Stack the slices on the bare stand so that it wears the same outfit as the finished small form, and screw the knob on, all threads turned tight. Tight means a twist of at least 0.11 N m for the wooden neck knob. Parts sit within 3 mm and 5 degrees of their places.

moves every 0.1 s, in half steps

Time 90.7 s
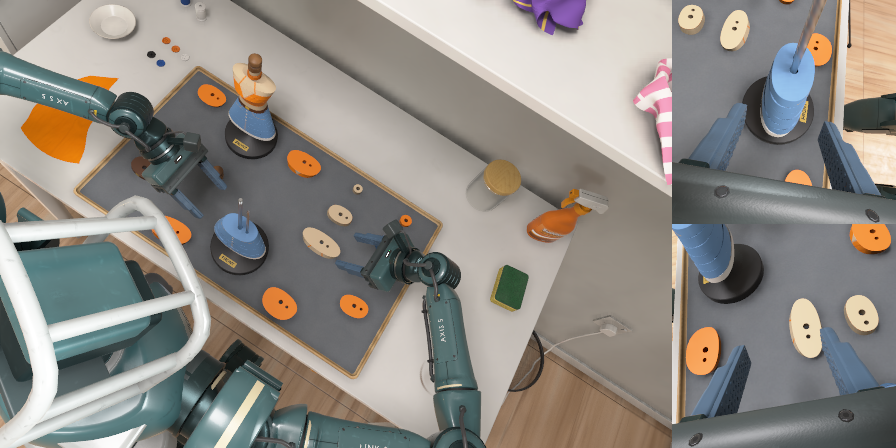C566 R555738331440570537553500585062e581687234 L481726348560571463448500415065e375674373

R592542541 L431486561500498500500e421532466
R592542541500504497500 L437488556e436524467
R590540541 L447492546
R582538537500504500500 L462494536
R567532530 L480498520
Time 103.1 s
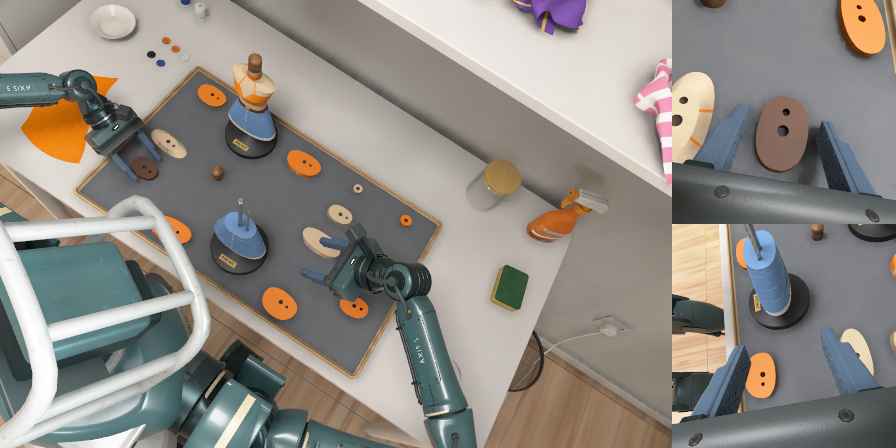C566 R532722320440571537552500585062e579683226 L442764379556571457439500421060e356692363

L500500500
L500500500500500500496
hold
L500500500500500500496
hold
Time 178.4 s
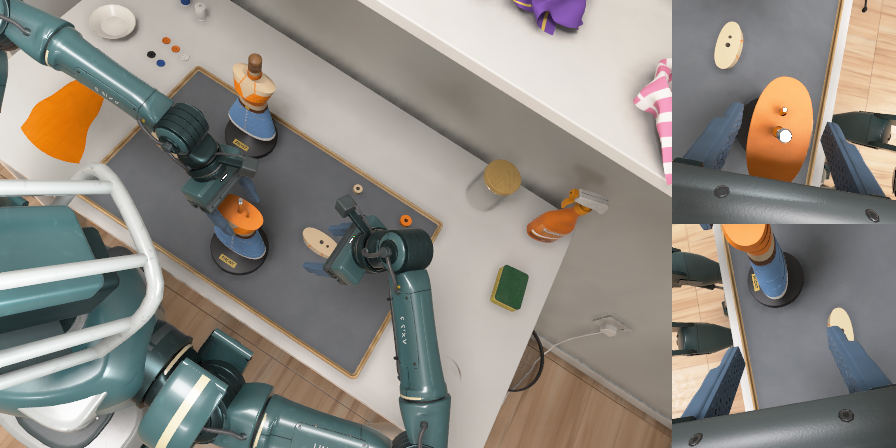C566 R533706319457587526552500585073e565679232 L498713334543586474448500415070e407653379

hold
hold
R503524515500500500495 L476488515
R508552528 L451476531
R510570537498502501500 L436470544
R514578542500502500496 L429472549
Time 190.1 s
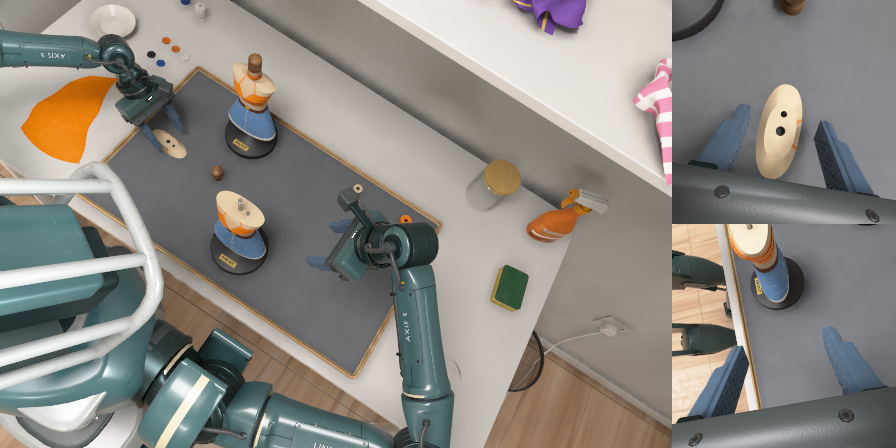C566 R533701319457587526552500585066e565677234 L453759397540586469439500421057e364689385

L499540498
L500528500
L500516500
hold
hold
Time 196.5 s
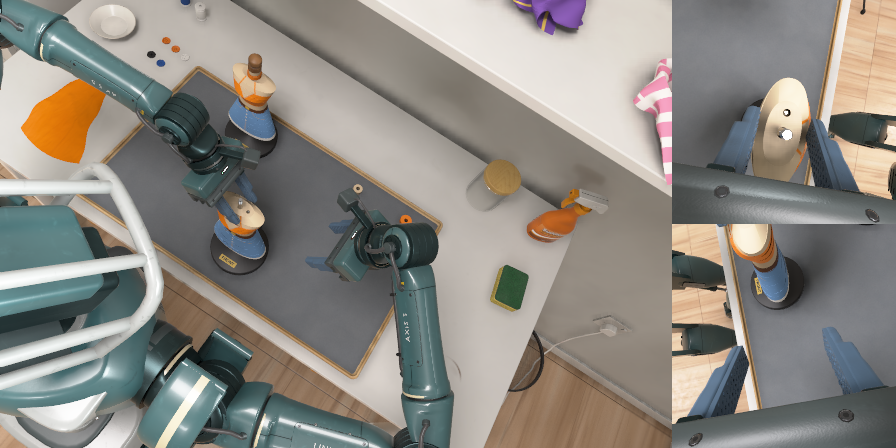C566 R533701319457587526552500585066e565677234 L499708335543586474448500415042e406651378

hold
hold
hold
hold
hold
L500500500
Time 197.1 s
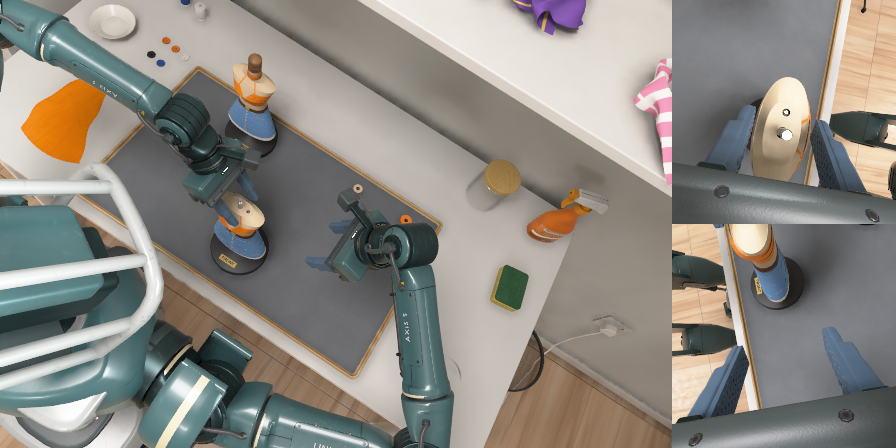C566 R533701319457587526552500585066e565677234 L498708335543587474448500415055e406651378

hold
hold
hold
R522518516500510500495 L477488517
R544536532500520500500 L451476531
R559550543498528501495e502502506 L435470543e418506510
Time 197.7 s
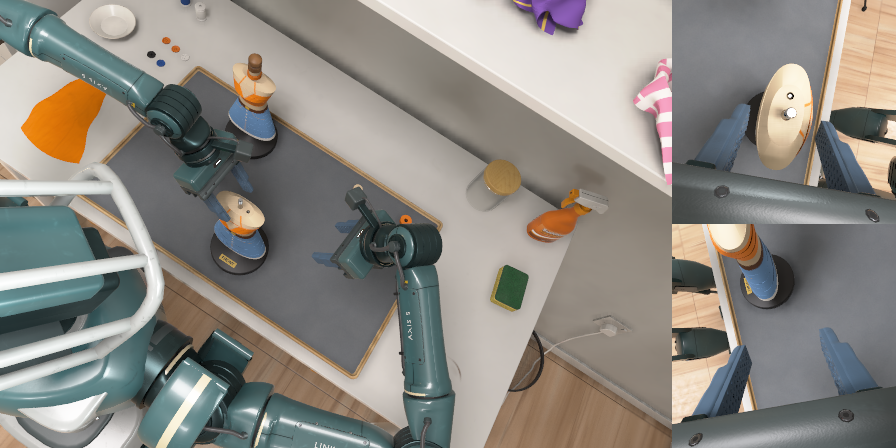C566 R538704323459587529558500581061e565678234 L494706338543587474448500415059e400651379

R565554549500534500500 L430472546e414510508
R569556551502536499495 L426478554e412520508
R569558551500536500500 L425482560e412530505
R572560551500536500495 L427486563e416532500
R572558551500536500500 L432488560
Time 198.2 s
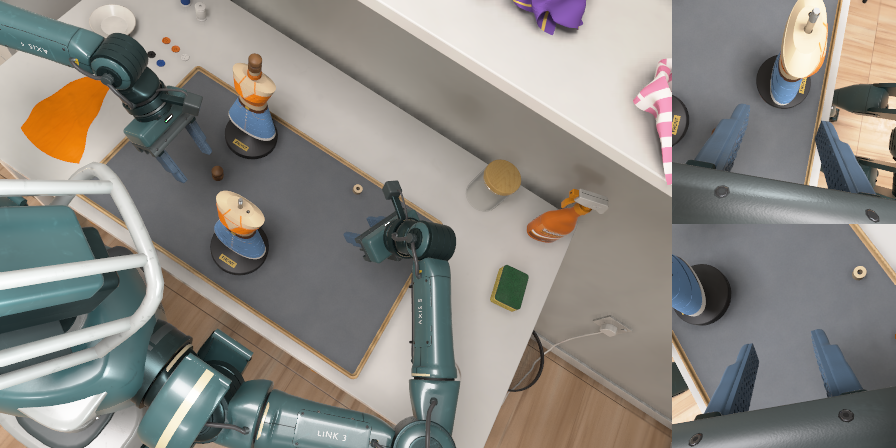C566 R556720336470587540581501559047e566679239 L474700353543586474448500415059e376657380

R571558550500536500496 L445492550
R571558550499536498500 L458494538498498501500
R573558548500536497500 L478496521
R574558550502536499500
R574560550500536500500
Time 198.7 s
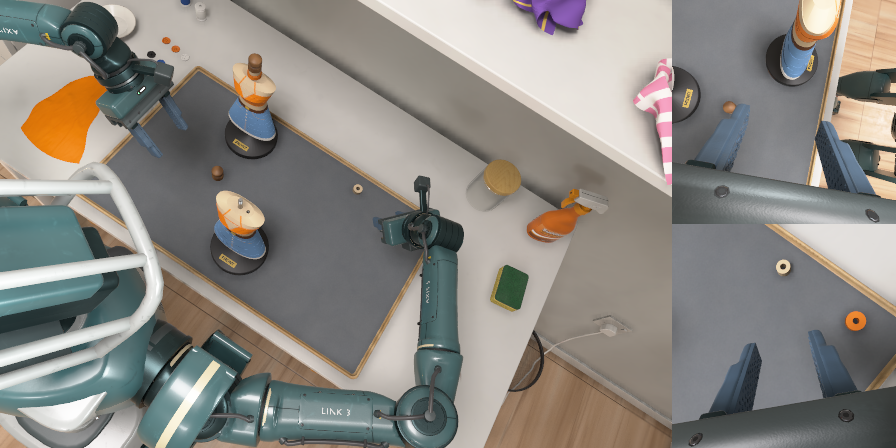C566 R575735349485587547595500530043e568680249 L465698361543586474448500414059e367662380

R571560550500536500500e501504556
R566554546500534500500
R562548541502530499500
R552540534502526499500
R537530527500520500500
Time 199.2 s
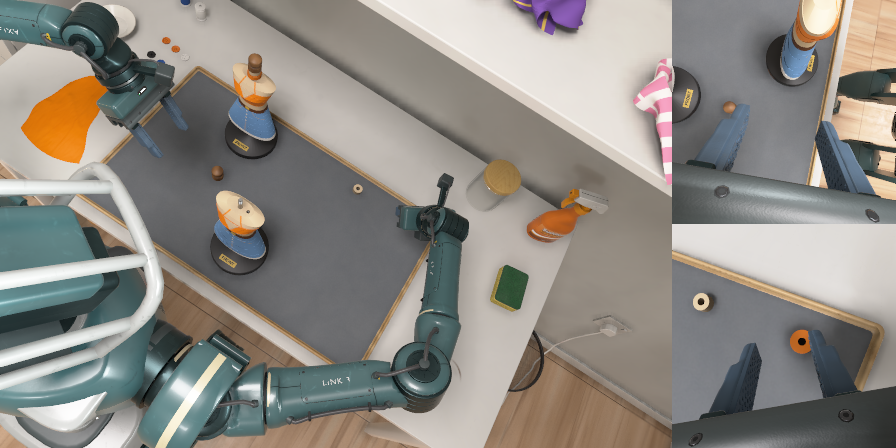C566 R592749360499587550600500503043e568683264 L465698361543587474448500414059e367662380

R519516516
hold
R500500500502502499500
R500498500
hold
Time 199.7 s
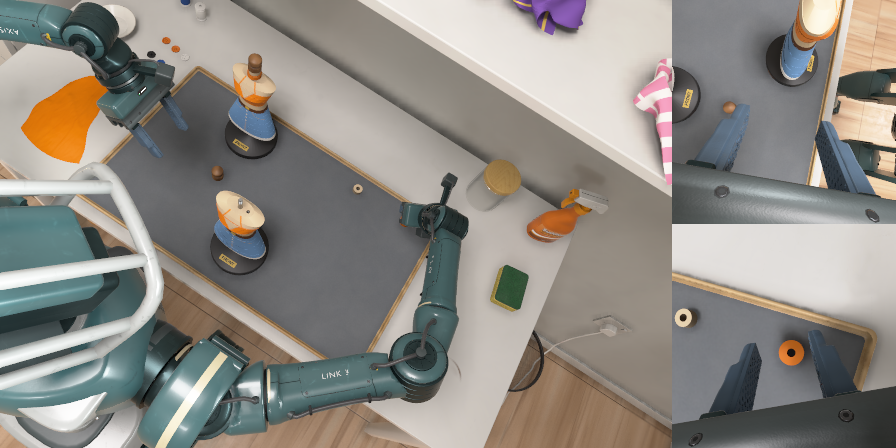C566 R595751362501587550600500497043e568684267 L465698361543587474448500414059e367662380

hold
hold
R501526502
R501552502
R500558500
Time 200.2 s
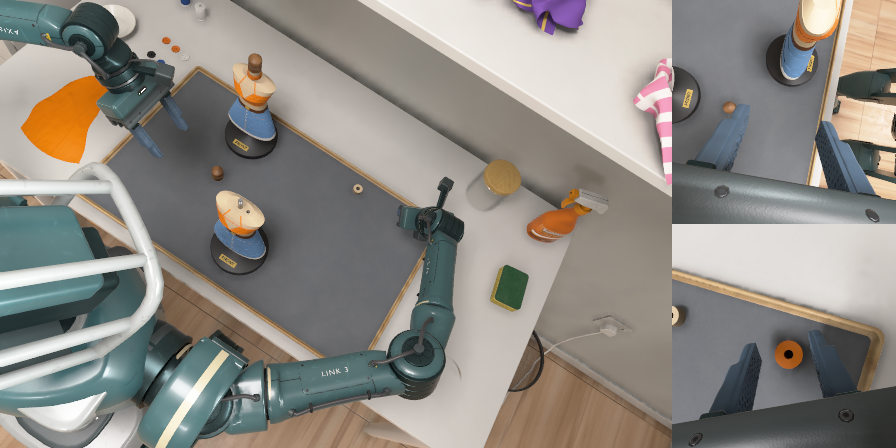C566 R595758363501587550600500497043e568687268 L465698361543587474448500414059e367662380

R500548500
R500538500
R500530500
R500516500
hold
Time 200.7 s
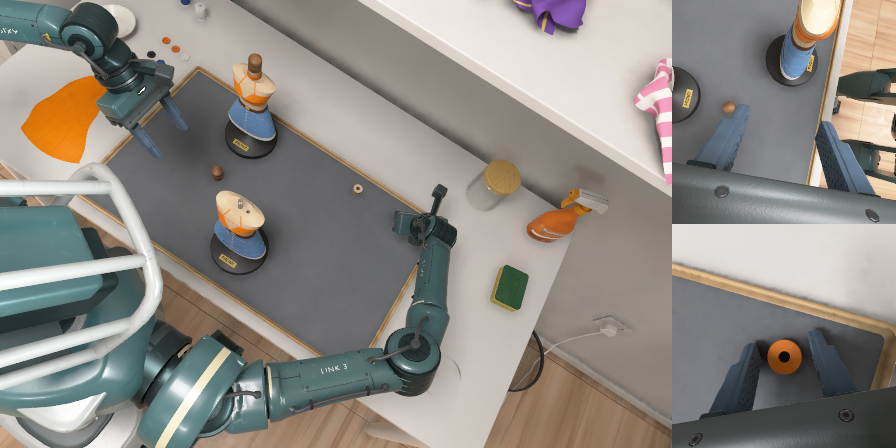C566 R595765363502586551600500497043e568691269 L465698361543586474448500414059e367662380

hold
R500508500498498501496
hold
R497508500498500501496
hold
R494508499498500501496
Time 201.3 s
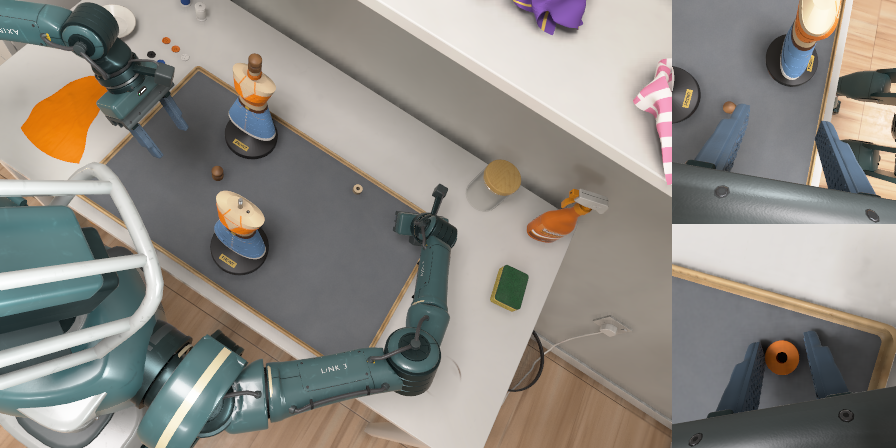C566 R595765363502586551600499497035e568691270 L465698361543586474448500414059e367662380

hold
R496508498498498501496
hold
R497508500500500503496
hold
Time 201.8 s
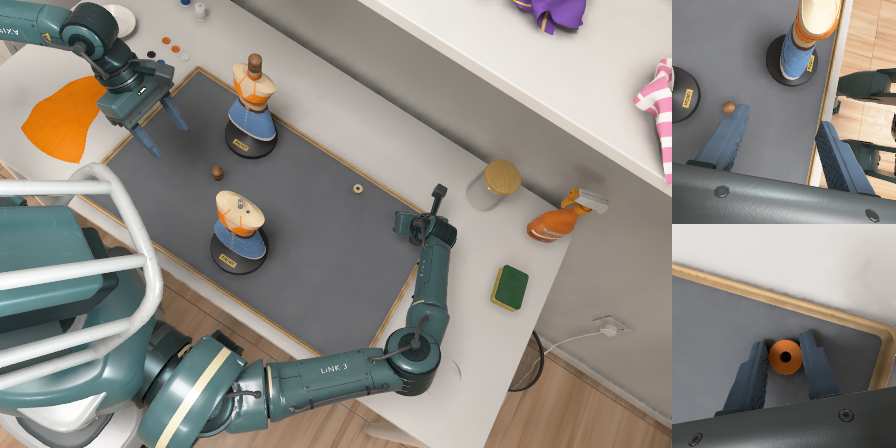C566 R595765363502586551600499498028e568691269 L465698361543586474448500414059e367662380

hold
hold
R492474499497498502500
R485442496497496502500e501464487
R465420493500488500500
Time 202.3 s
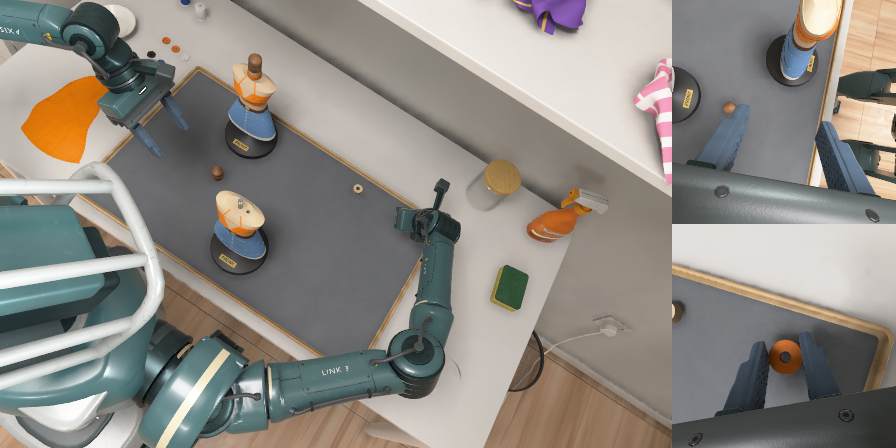C566 R593757362500587550600500500028e568687268 L465698361543586474448500414059e367662380

R438422486500480500500
R418430483500476500500
R409438480500472500500
R405442478500470500500
R405440478501470502500
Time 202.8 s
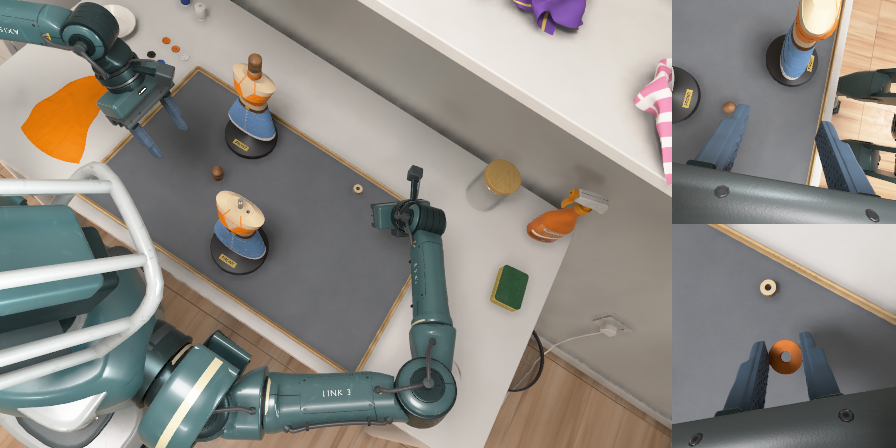C566 R570739357489587549597499523028e568679257 L465698361543586474448500414059e367662380

R403440479500472503500e496476474
R402442478498472501500e494474482
R403442476498470501500
R405440478500470500500
R405440478500470500500
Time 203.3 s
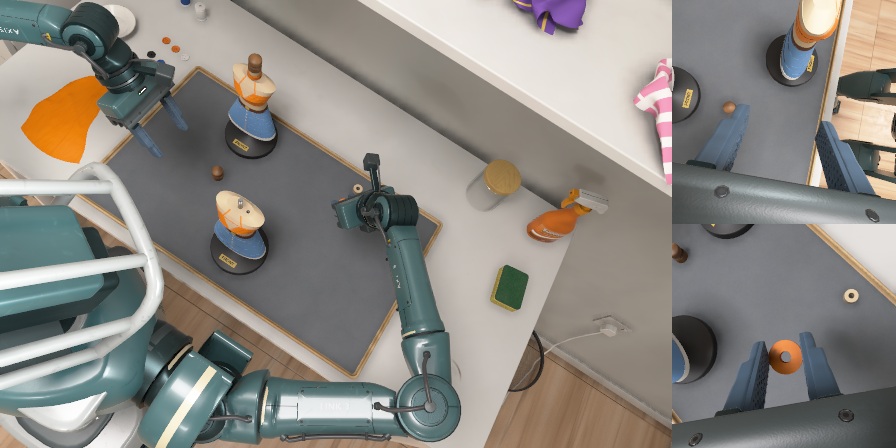C566 R545724351477587544588499548028e567673252 L465698361543587474448500414059e367662380

R405442478500470500500
R405442478500470503500
R406442477500470503500e490468510
R406442477500472500500e488464514
R405442475500472500500
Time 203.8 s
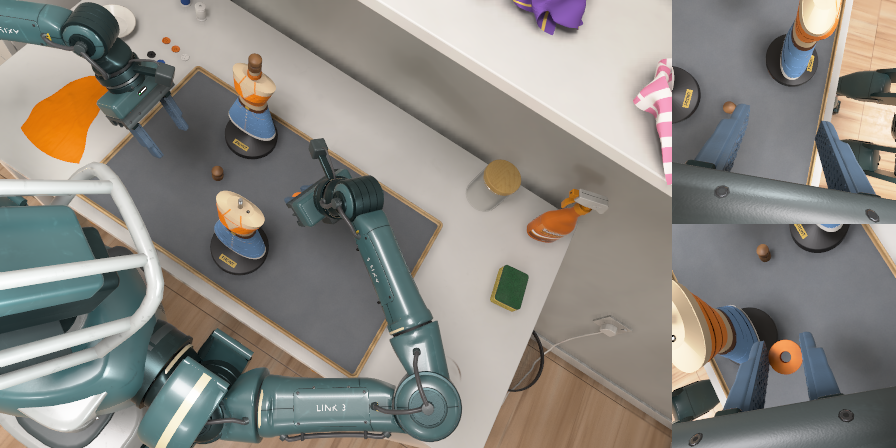C566 R519708345466587536572499569028e565666254 L465698361543587474448500414059e367662380

R405442475500470500500
R409442477498472501500
R416448480498474501500
R428458483501478502500
R451484487501484502500
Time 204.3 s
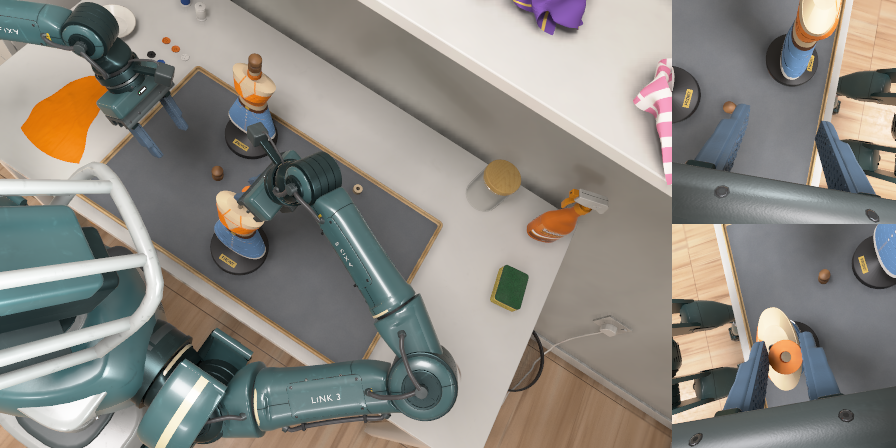C566 R497695339458587527554500584028e561658261 L465698361543587474448500414059e367662380

R471506491501490502500
hold
hold
hold
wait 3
R501502502
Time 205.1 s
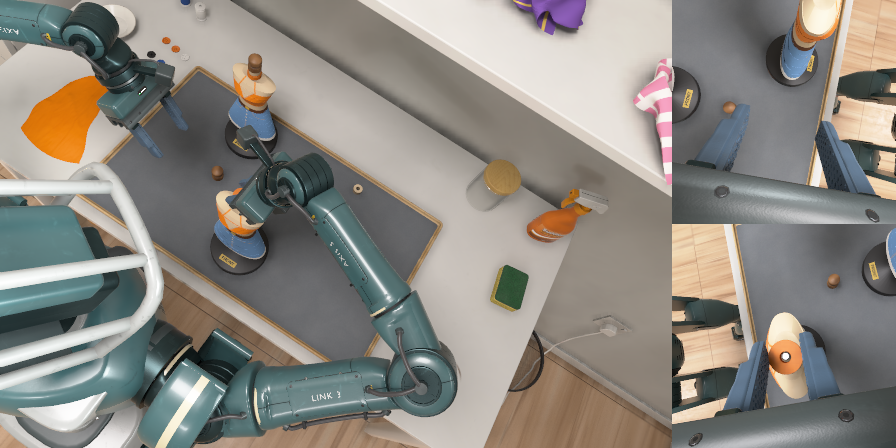C566 R495696339457586526552500586028e561658262 L465698361543587474448500414059e367662380

hold
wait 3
R499500498
R499502498499500498500
R499506498
R500510500
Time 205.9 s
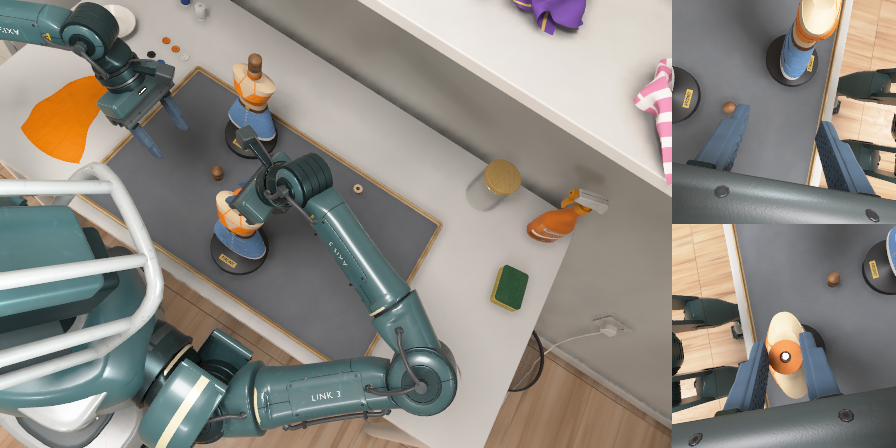C566 R495697339458587526552500586028e561658262 L465698361543586474448500414059e367662380

R500510500e500498497
R500510500e499496496
R500500500e501502502
hold
hold
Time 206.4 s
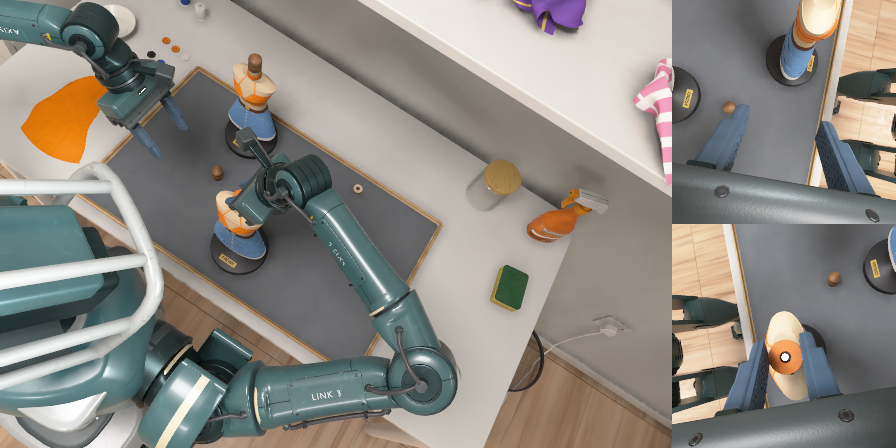C566 R495698339458587526552500586028e561658262 L465698361543587474448500414059e367662380

hold
hold
hold
R499498498
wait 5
R500502500
R500504500
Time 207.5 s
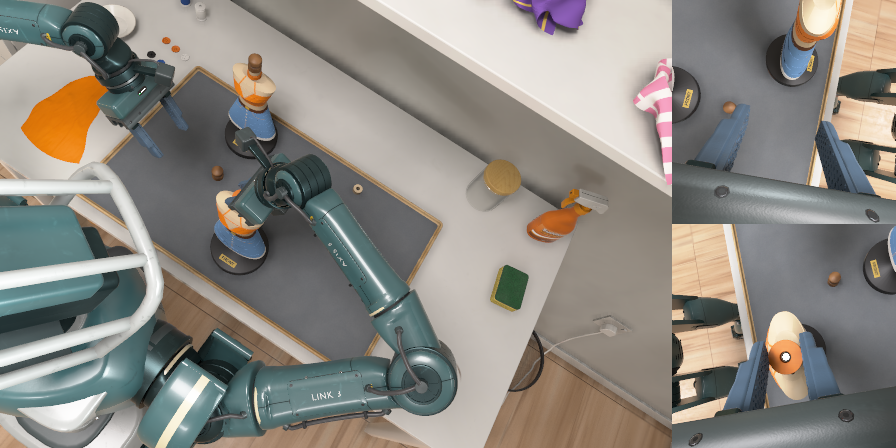C566 R495698338458587526552500586028e561658262 L465698361543587474448500414059e367662380

R502506499
R502508499
R500508500
R500508500
hold
